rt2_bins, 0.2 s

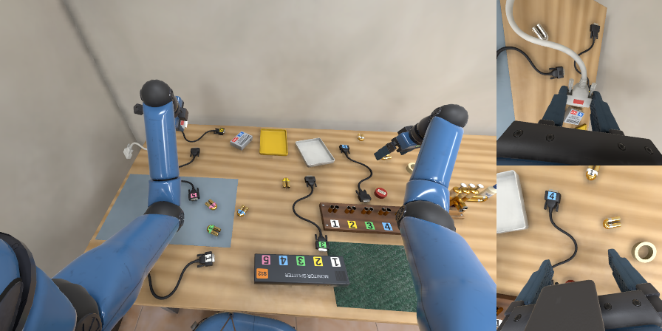R 730 -427 124, 32 13 -94, 39 -92 0, 94. L 689 343 209, 56 13 -82, 83 -2 56, 39. Base. Camera 108 11 688, 65 10 -75, 15 -99 0

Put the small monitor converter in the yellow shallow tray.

0 128 128 128 128 128 128 0 134 115 128 128 128 123 254 128 128 132
